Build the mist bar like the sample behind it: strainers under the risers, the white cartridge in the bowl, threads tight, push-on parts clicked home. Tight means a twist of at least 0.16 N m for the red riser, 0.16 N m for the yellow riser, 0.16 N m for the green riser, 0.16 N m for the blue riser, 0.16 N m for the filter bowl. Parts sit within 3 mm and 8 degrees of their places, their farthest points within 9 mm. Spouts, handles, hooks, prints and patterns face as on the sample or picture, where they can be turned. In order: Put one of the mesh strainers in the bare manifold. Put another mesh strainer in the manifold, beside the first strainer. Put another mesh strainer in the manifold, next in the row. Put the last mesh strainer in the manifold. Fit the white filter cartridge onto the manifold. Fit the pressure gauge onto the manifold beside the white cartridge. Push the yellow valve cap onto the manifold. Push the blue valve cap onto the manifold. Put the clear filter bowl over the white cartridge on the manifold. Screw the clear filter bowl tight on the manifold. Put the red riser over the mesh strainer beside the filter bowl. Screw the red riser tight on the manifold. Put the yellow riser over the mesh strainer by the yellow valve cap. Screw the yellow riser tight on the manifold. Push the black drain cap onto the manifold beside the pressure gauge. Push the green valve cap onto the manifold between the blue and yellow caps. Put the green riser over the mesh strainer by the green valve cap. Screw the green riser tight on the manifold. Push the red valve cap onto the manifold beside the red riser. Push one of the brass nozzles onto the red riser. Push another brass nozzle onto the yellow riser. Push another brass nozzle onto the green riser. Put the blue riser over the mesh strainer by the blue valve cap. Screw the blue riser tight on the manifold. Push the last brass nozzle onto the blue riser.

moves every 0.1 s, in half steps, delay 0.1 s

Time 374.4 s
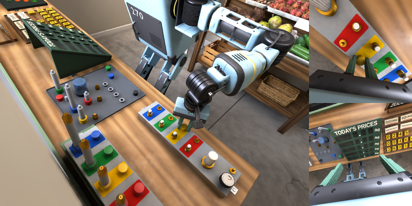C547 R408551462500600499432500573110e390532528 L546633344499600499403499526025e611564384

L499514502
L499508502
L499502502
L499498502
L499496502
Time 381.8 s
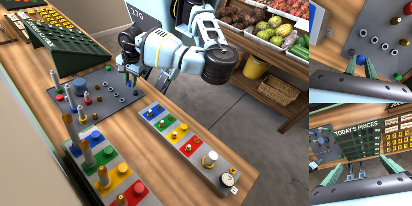C547 R408551461500600499432500573110e390532528 L495630393500600500413499549025e566571363

L575484433
L575484433
L574484435
L574488435
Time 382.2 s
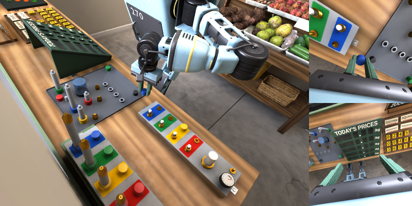C547 R408551461500600499432500573110e390532528 L509627381499600500413499549025e583568367

L569492439
L553498453
L533504470
L514508485
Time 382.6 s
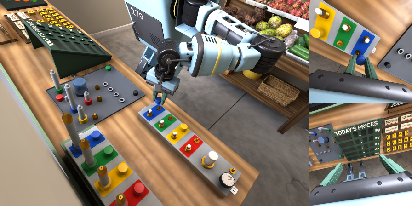C547 R408551461500600499432500573110e390532528 L523626369499600500413499549025e600566376

L505510496
L500508500
L500506500
hold
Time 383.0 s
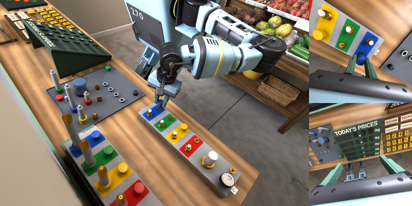C547 R408551461500600499432500573110e390532528 L524627368500600500413500549025e600566376

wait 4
L500502500
L499506502
L499508502
L500510500
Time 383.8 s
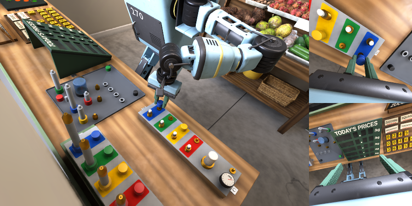C547 R408551461500600499432500573110e390532528 L524628368500600500413500549025e600566376

L500510500
L500512500
L500514500
L500518500
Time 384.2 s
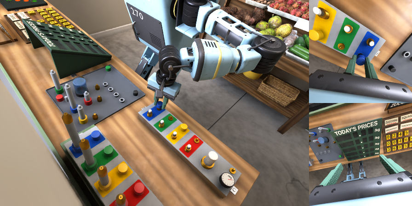C547 R408551461500600499432500573110e390532528 L524630368500600500413500549025e600567376

L500518500
L500516500
L500516500
L500518500
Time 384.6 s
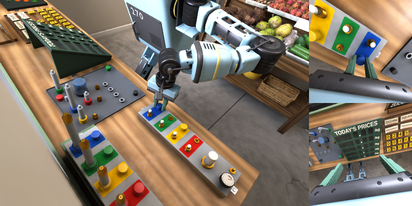C547 R408551462500600499432500573110e390532528 L524632368499600500413500549025e600567376

hold
hold
L499512502
L499506502
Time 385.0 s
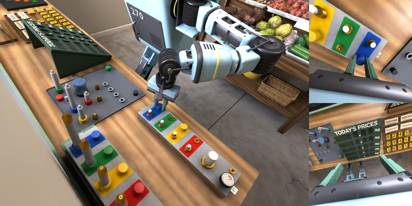C547 R408552461500600499432500573110e390532528 L524633368500600500413500549025e600567376

L499500502
L499496502
hold
L499494502
hold
